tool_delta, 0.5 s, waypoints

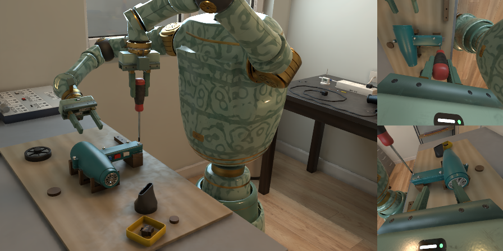R -295 467 1116, 56 42 -71, -78 -1 -62, 56. L -134 337 1087, -1 100 -1, 91 1 42, 29. Base. Camera 586, 1 37 93, 100 -4 0

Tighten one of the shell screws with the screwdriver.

R500500500 L501500500500501373472 B500500500
